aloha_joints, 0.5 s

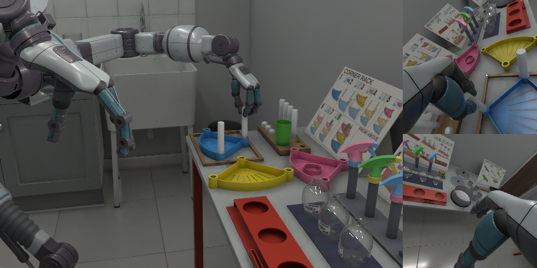R joints 106 65 -33 125 -105 105 -132, 614 -322 358, 0 0 -100, 100 0 0, 119, tips 21 -14 152, 30 130 154, 6 130 155. L joints 63 90 -27 100 102 -56 -19, 663 575 142, 0 0 -100, -90 44 -1, 11, tips 21 -41 153, 34 -71 155, 8 -73 154. Torso joints 322. Base. Camera 1031 -910 624, -32 88 -35, 94 34 -1
[1.096, 1.574, -0.468, 1.753, 1.781, -0.977, -0.332, 0.09, 0.021, -0.041, 0.153, 0.034, -0.071, 0.155, 0.008, -0.073, 0.154, 1.853, 1.137, -0.584, 2.189, -1.825, 1.827, -2.310, 1.00, 0.021, -0.014, 0.152, 0.030, 0.130, 0.154, 0.006, 0.130, 0.155, 0.322, 0.000, 0.000, 0.000]

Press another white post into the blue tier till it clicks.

[1.079, 1.575, -0.483, 1.750, 1.782, -0.948, -0.343, 0.00, 0.024, -0.064, 0.144, 0.031, -0.057, 0.150, 0.008, -0.063, 0.150, 1.854, 1.134, -0.586, 2.187, -1.828, 1.829, -2.310, 1.00, 0.021, -0.014, 0.152, 0.030, 0.130, 0.154, 0.006, 0.130, 0.155, 0.322, 0.000, 0.000, 0.000]
